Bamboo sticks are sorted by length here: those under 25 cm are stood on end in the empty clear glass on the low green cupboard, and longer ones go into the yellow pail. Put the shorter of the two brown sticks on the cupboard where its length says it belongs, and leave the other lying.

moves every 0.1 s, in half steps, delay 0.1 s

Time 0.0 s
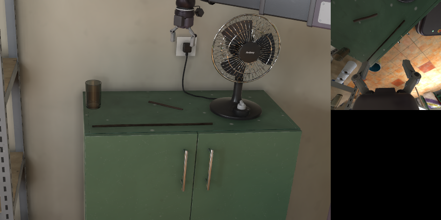C524 R520620664500600500582500443070e542571651

hold
R499500503500510500500
R495500508499524498494
R493500514500542496500
R490500521500560496493
R487500525501574494500
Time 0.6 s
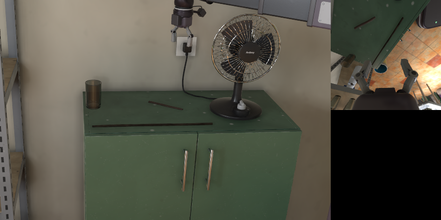C524 R518620666502600499562498421061e539571654

R487500527500584493495
R486500530502590492500
R486500530502592492495
R485498529504592491500
R485498529505590490494
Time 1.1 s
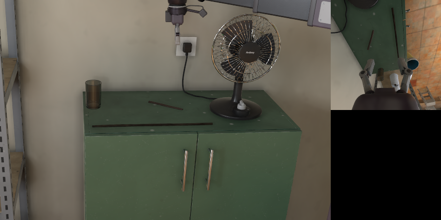C524 R515620674508600496484498401051e532571662

R486498530506590491500
R486498530508590490494
R486498530508592490500
R485498529510592489495
R485498529510590489500
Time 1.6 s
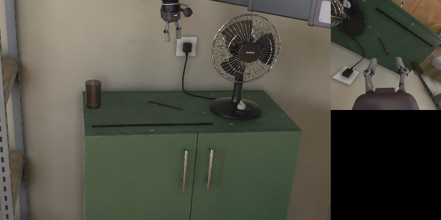C524 R511619682513599494421507439040e527571670

R485498529511590488495
R485498529513590487500
R485498529513590487495
R485498529513590487500
R485498529515588486494
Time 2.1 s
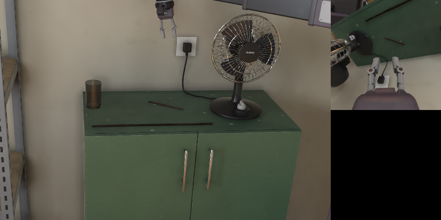C524 R507619689519598492404520519028e519571678

R486496530516588485500
R486496530519590485500
R485496529519590485500
R485498529518588484500
R485496529520586483500
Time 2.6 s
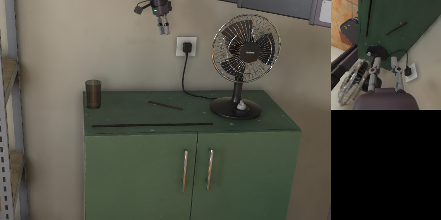C524 R503618698525596488460521589023e511571689

R485496529523586483500
R486496526521582484500
R486496523519576485500
R489498519517562486500
R491498515512546490500
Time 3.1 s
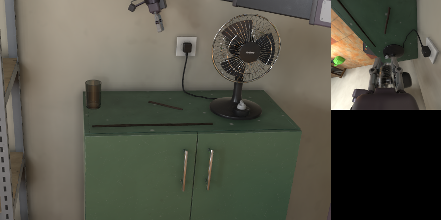C524 R499617705530594486531504595023e505571697

R495498508507528493500
R499500503503512498500
R500500500
hold
hold
R494500494
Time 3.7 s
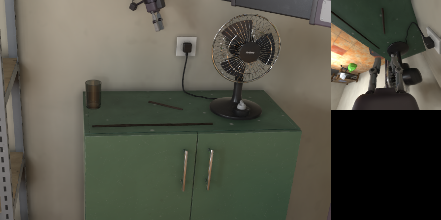C524 R499617706531594485543500590023e504571699

R484500486502498499500
R483500485
R490500492
hold
hold
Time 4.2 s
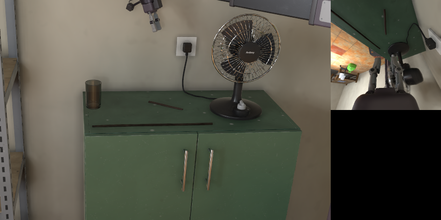C524 R496617704531594486542499591023e501571696

hold
R499502498
R499508498e500510500
R500518500e500518500
R500528500e501528502
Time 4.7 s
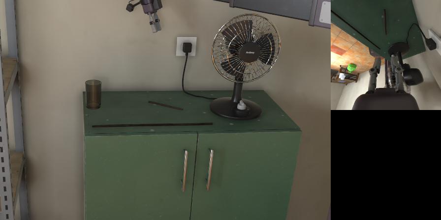C524 R496618704531594486542500591023e501572696

R500536500e501536502
R500544500e502540499
R500550500e503544501
R500558500e506544498
R499558498e503544498
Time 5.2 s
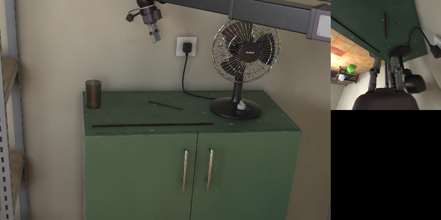C524 R496629704531594486542500591023e502582696

R499554498e502544499
R500556500498500497500e500544500
R500556500e501544502
R500554500e500544500
R499554498e500544500
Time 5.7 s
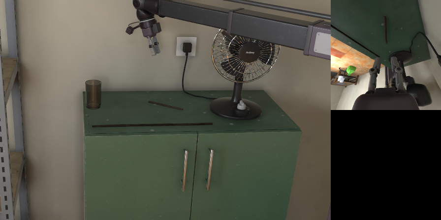C524 R496643704530594486542500591023e502597696

R500554500e502544499
R500554500e502544499
R500554500e502544499
R499558498e503544498
R499558498e503544498
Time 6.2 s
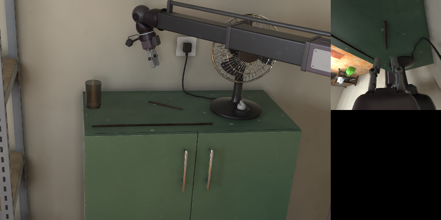C524 R496655704530594486542500591023e502609696

R500556500e502544499
R500554500e500544500
R500556500e502544499
R500556500e502544499
R500554500e502544499
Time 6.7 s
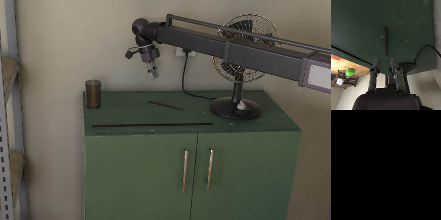C524 R496668704530594486542500591023e502622696

R500554500e502544499
R500556500e502544499
R500554500e502544499
R500552500e500544500
R499544498e497544499
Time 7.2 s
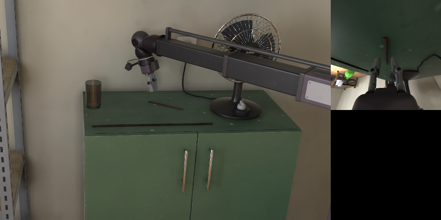C524 R496680704530594486542500591023e502634696

R499534498e497534499
R500520500e500520500
hold
hold
hold
hold
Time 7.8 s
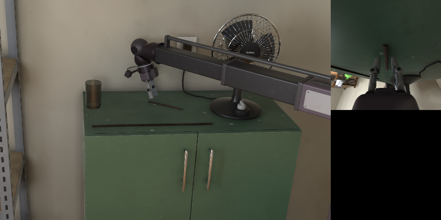C524 R496685704531594486542500591023e501639697

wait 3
R500502500
R500506500
R499506498
R499506498
R500506500
R500510500
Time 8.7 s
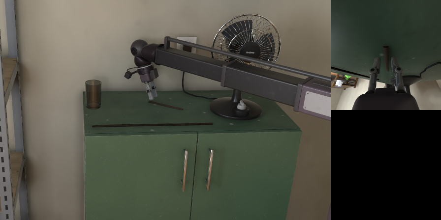C524 R496687704531594486542500591023e501641697

R500510500
R500510500
R500508500
R500508500
R499510498
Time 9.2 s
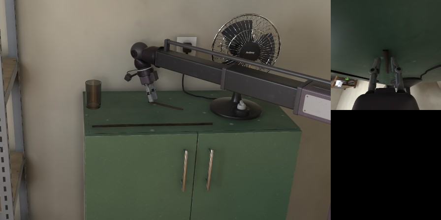C524 R496689704531594486542500591023e501643697

R500510500
R500510500
R502508499
R499508498
R500500500e500498500
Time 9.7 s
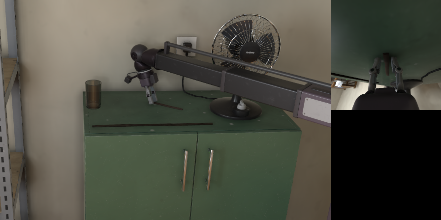C524 R496691704531594486542500591023e501646697

hold
hold
hold
hold
R500500500500500500477
hold
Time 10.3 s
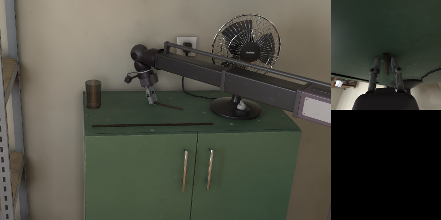C524 R496691704531594485542500591023e501645697

hold
hold
hold
hold
hold
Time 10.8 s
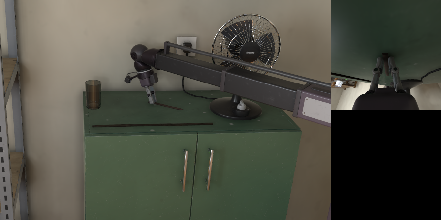C524 R496691704531594485542500591011e501645697

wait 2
R500492500e499492498
R500480500e499480498
R500466500e499468498
R500456500e497460499
R500448500e496456500
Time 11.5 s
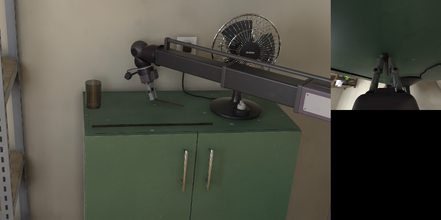C524 R496685704531594486542500591011e501639697

R500442500e494454502
R499442498e496456500
R499442498e496456500
R500444500e500456500
R500442500e498456501
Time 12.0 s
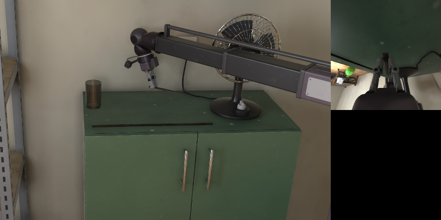C524 R496672704533593485542500591011e501626697

R500444500e500456500
R500442500e500456500
R500444500e500456500
R500442500e500456500
R500446500e500456500
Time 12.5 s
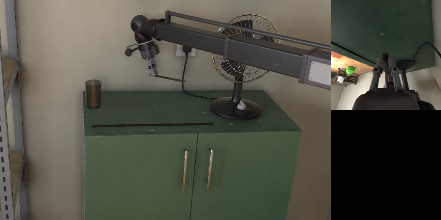C524 R496661704533593485542500591011e501616697

R500444500e500456500
R502446499e499456498
R499452498e502456496
R499464498e503462498
R500478500e502478499
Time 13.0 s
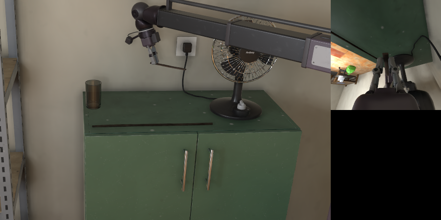C524 R496649704532594485542500591011e501604697

hold
hold
hold
hold
R487504499498496508500
R470510498498492520500
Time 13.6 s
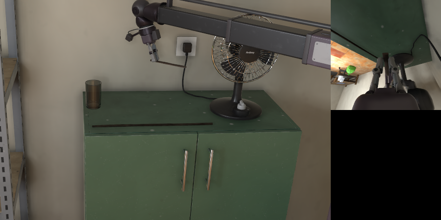C524 R496647704531594485542500591011e501601697

R452512495499486532500
R438512492498482542500
R426508488499480550500
R418500483502480556500
R414490481503482557500
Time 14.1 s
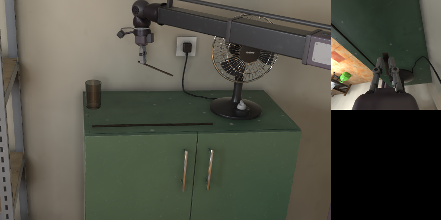C524 R480650702498599486525514596011e502601694

R415482478504484559500
R417472477508486561500
R419460473509490563500
R424450470511492562500
R430442469513496561500
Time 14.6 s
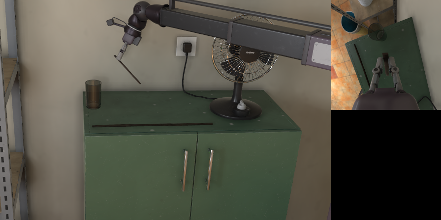C524 R460644697453588488505516599011e504601688

R437432469514502560500
R447426470514506560500
R461426473514510555500
R474430474514512548500
R484442479512512537500
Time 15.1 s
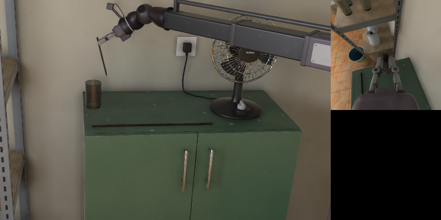C524 R445627689415553499502505600011e508601676

R493456485507512526500
R497476492502508515500
hold
hold
hold
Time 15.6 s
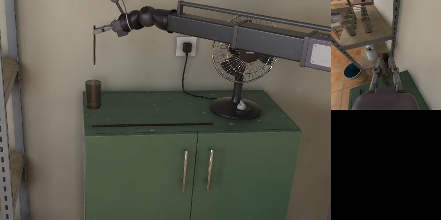C524 R442618685406534509510500600011e510601668

R500502500
R500512500e501512502
R500526500e501526502
R500538500e500538500
R500548500e500542500
R500558500e497544499
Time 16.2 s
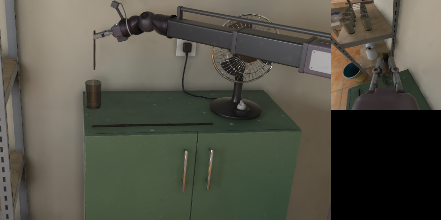C524 R442624686406534509509500600011e510606669

R499558498e497546499
R499552498e500544500
R502550499e500544500
R502550499e501544502
R500550500e500544500
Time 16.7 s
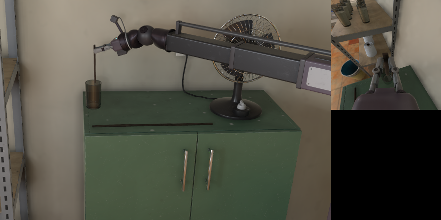C524 R443638685407536509509500600011e510619668

R500550500e498544501
R500552500e498544501
R500550500e498544501
R499550498e498544501
R499544498e500544500
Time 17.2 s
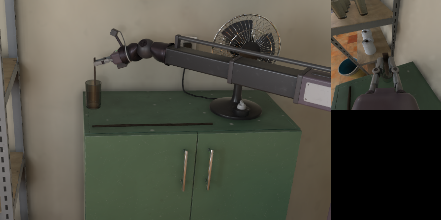C524 R443650686407536509509500600011e510631669

R500534500e503540501
R500520500e501524502
hold
hold
R500498500
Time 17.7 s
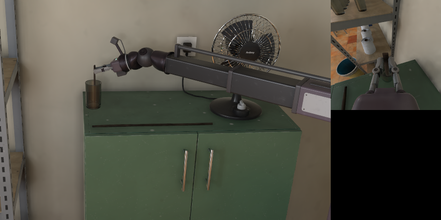C524 R443656685406534509509500600011e510639668

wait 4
R500502500
R500506500
R500508500
R500508500
R499508498
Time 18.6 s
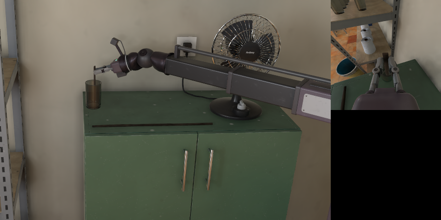C524 R443657686406534509509500600011e510641669

R499508498
R500508500
R500508500
R500510500
R500508500
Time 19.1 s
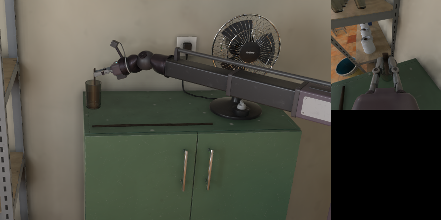C524 R443659686406534509510500600011e510643668

R498500501
R497500499
hold
hold
hold
R500500500500500500520
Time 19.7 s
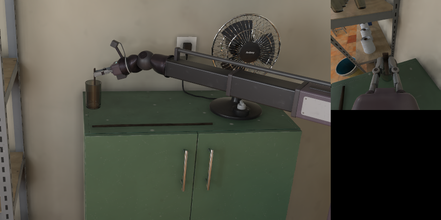C524 R443659686406534509509500600011e510643669

hold
hold
hold
hold
hold
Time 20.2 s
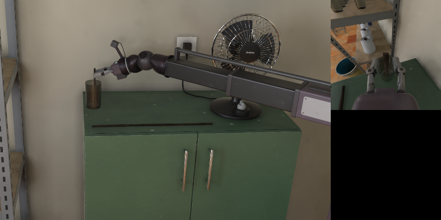C524 R443659686406534509509500600031e510643669

R511500498500500500539
R532500494
R555498489
R570498484
R579500478
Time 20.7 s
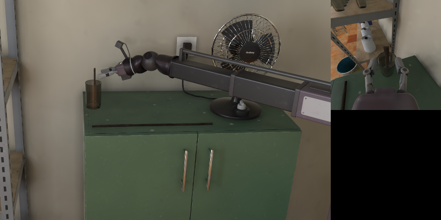C524 R449659684406534509509500600047e516643667

R580500473
R577500468
R574500464
R570500465
R558500468
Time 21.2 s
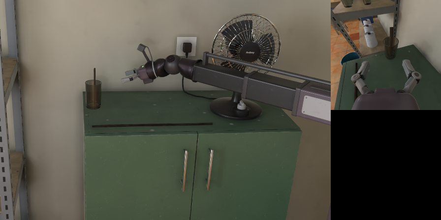C524 R472659676406534509509500600070e541643657

R542500476
R519500488
hold
hold
hold
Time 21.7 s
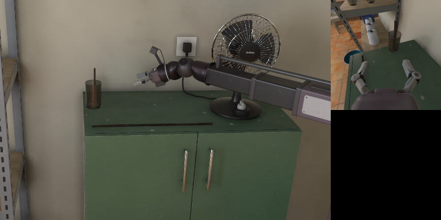C524 R479659672406534509509500600070e546643654

hold
hold
hold
hold
hold
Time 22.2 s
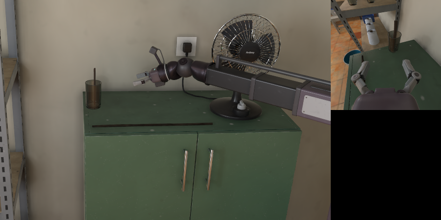C524 R479659672406534509509500600070e546643654

hold
hold
hold
hold
hold
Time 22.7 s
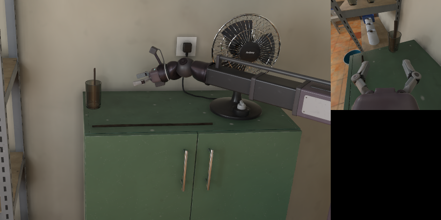C524 R479659672406534509509500600070e546643654

done
